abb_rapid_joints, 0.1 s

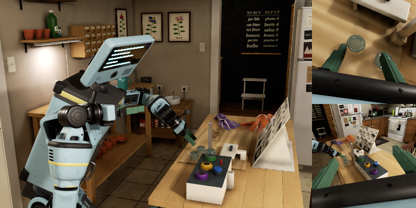R joints 39 54 63 144 -64 78 3, 294 -316 416, 72 69 -7, 69 -71 15, 110. L joints 102 66 -87 130 -142 65 70, 525 273 83, 70 -6 -72, -8 -100 0, 68. Torso joints 409. Base. Camera 475 -1387 703, -8 97 -24, 100 8 -2
T_ROB_R: MoveAbsJ [39.3,53.6,62.8,143.7,-64.4,77.6,3.0], vmax, fine, tool0;
T_ROB_R: g_MoveTo 110.0;
T_ROB_L: MoveAbsJ [101.9,66.5,-87.4,129.8,-142.5,65.5,69.9], vmax, fine, tool0;
T_ROB_L: g_MoveTo 68.2;
Set_torso [408.7];
Set_base [0.0,0.0,0.0];

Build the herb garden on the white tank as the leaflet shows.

T_ROB_L: MoveAbsJ [100.8,68.4,-87.2,128.5,-143.0,63.4,69.1], vmax, fine, tool0;
Set_base [0.1,0.1,0.0];
